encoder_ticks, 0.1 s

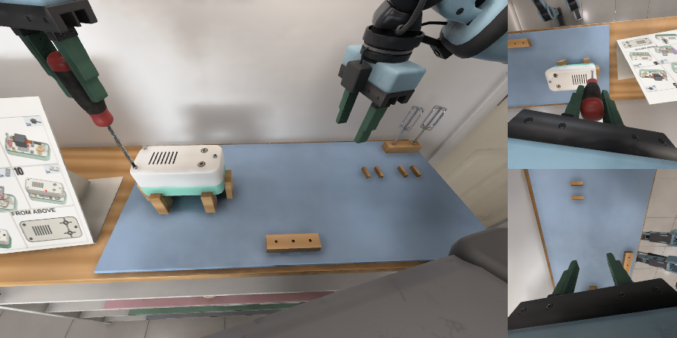R joints 143 56 -94 112 -70 101 -33, 439 -278 209, 0 0 -100, -100 0 0, 52. L joints 140 26 -80 84 -71 112 -148, 500 137 304, 1 1 -100, 51 86 1, 31. Torso joints 406. Base. Head -15 48. Camera 190 -20 429, 65 -17 -74, -26 -97 0
3671,2689,981,3317,1255,3202,1669,52,3646,2348,1139,2998,1246,3325,366,31,406,0,0,2048,1878,2594

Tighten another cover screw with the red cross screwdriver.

3671,2689,981,3316,1255,3202,1668,52,3642,2348,1138,3000,1245,3322,362,18,405,0,0,2048,1879,2594
